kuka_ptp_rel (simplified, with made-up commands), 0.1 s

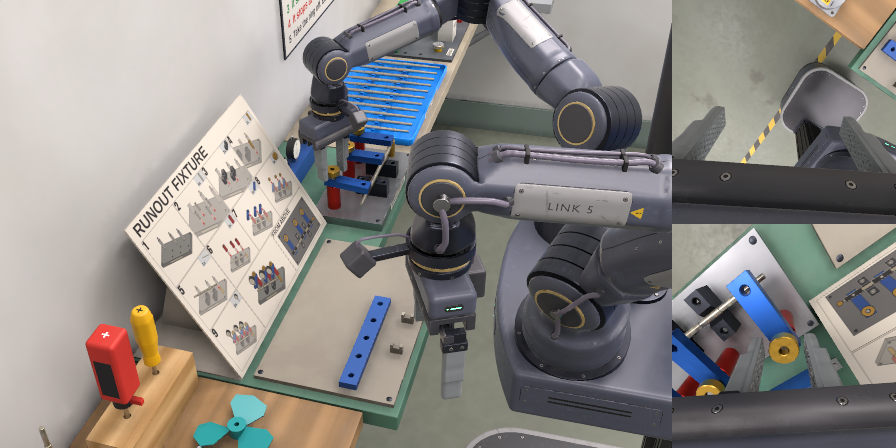R joints 34 56 60 89 -68 79 -106, 522 -209 904, 0 0 -100, 53 85 0, 37. L joints -23 -31 -33 110 -36 93 16, 210 414 1110, 0 0 -100, 42 -91 0, 110. Torso joints 517. Base. Camera 102 1078 1775, 25 -76 -59, -96 -28 -4

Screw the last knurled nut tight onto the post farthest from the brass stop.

R: PTP_REL {A1 0.26, A2 0.39, A3 0.73, A4 0.03, A5 -0.55, A6 0.54, A7 -12.11}
L: PTP_REL {A1 0.02, A2 -0.05, A3 0.03, A4 0.01, A5 -0.01, A6 0.03, A7 -0.01}
